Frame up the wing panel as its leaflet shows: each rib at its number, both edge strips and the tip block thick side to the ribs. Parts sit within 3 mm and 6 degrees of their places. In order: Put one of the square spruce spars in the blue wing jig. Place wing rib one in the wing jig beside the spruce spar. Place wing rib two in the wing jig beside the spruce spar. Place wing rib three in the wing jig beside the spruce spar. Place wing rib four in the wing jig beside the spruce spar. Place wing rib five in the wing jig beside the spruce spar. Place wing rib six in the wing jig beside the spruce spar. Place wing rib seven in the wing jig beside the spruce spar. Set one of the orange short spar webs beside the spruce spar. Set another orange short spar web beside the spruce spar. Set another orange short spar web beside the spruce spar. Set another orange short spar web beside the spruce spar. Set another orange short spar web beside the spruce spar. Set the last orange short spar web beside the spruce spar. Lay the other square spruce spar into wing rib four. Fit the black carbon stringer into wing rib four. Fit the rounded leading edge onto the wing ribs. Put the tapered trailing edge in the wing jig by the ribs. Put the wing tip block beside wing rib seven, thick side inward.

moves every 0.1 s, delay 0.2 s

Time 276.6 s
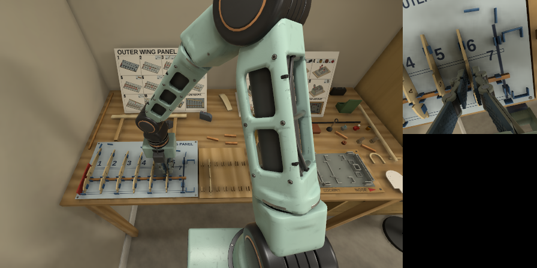C552 R463657333500600501600500501011e515519312 E499552

R517487499
R529491498500500500497
R540494498
R546497497
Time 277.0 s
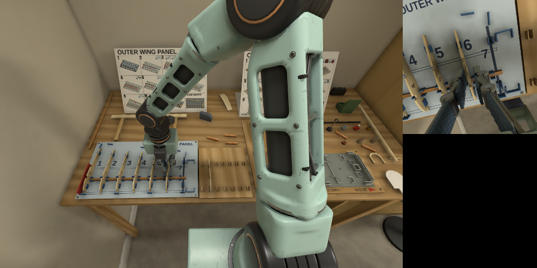C552 R467651332500600501600500501016e519515308 E499552

R550499497
R550499497e526491485
R544500497e523493487
R537500497
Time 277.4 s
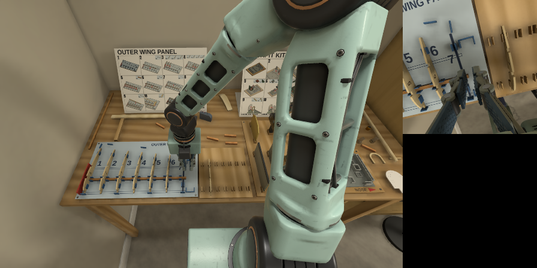C552 R486650331499600501600501501013e529509301 E499552

R525500498
R516500499
R507500500
hold
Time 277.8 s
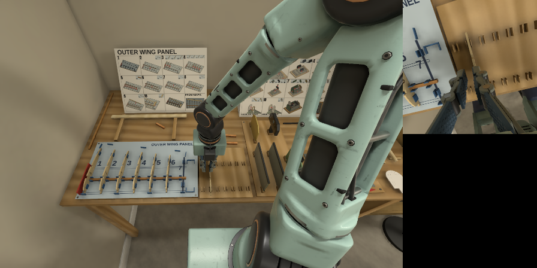C552 R502650330499600501600501501013e537506295 E499552

hold
R500500500
R500501500
R500506500
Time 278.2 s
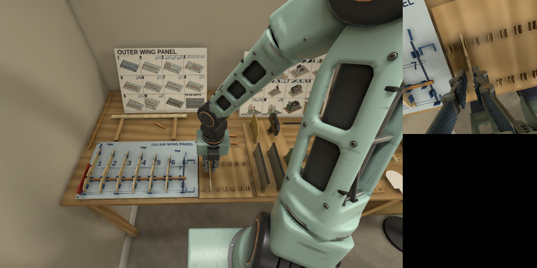C552 R504650330500600501600500501013e538506295 E499552

R500512500
R499516500500499499500
R500517500
R500514500500500500500
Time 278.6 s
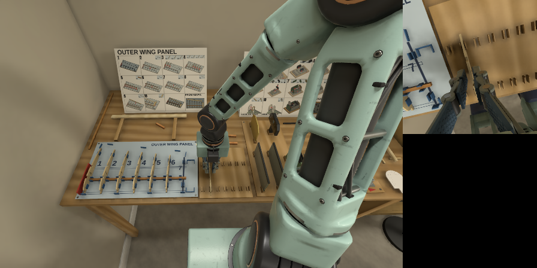C552 R505653330500600501600500501013e537508297 E499552

R500509499
R500504500
R500502500
hold
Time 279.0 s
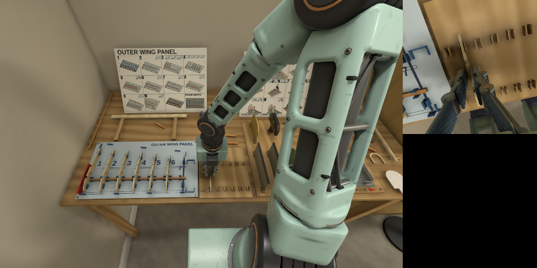C552 R504659330500600501600500501013e535511303 E499552

R500500500500500500487
hold
hold
hold
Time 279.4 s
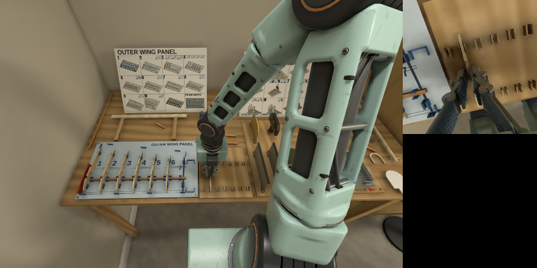C552 R504659330501600501600499501007e535511303 E499552

hold
hold
hold
hold
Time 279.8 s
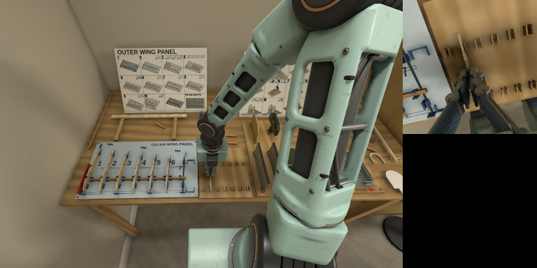C552 R504659330501600501600499501003e534511303 E499552

R500495500
R500488500
R499480500
R494475500
R482473502
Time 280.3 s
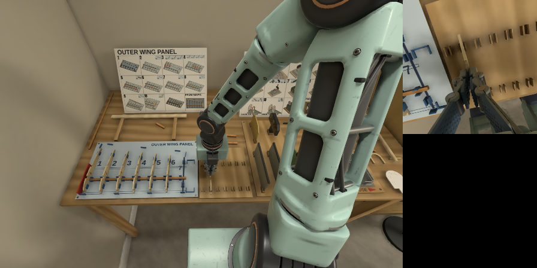C552 R504655330501600501600499501003e535509301 E499552

R469476503e496495491
R458486505
R453498505
R459511505
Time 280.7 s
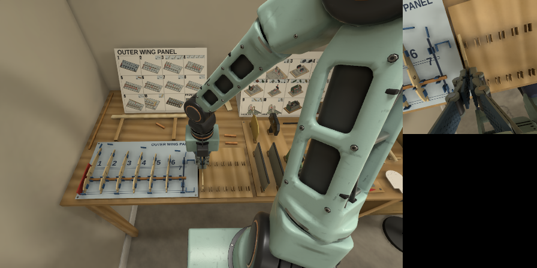C552 R495644331501600501600499501003e535505293 E499552

R471518504
R485518502
R495514500
R500507499
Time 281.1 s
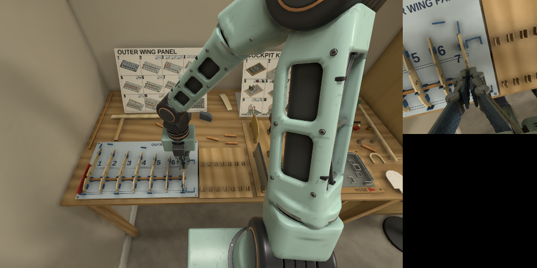C552 R479649333501600500600499501003e527511303 E499552

R500502499
hold
R500500501
hold
